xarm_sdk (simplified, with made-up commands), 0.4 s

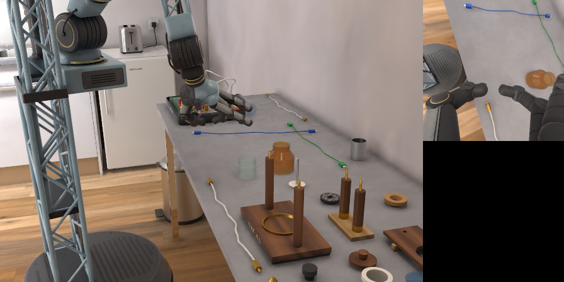R 343 -404 167, 38 33 -86, 81 -57 14, 20, tips 0 -23 158, 30 125 157, 0 20 160, -30 125 157. Base. Camera -250 -1659 599, 41 85 -33, 90 -44 -3
arm.set_servo_cartesian([343.4, -403.9, 166.6, 171.1, -28.9, 59.4])
arm.set_gripper_position(113)
arm.move_thumb(0.0, -23.3, 157.5)
arm.move_index(30.3, 125.0, 156.8)
arm.move_middle(0.0, 20.1, 159.8)
arm.move_ring(-30.3, 124.9, 156.9)
base.move(0.0, 0.0, 0.0)

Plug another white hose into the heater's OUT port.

arm.set_servo_cartesian([301.3, -491.7, 97.2, 170.8, -34.9, 57.4])
arm.set_gripper_position(112)
arm.move_thumb(0.0, -23.3, 157.6)
arm.move_index(30.3, 125.0, 156.9)
arm.move_middle(0.0, 20.1, 159.9)
arm.move_ring(-30.3, 124.9, 157.0)
base.move(0.1, 0.0, 0.0)
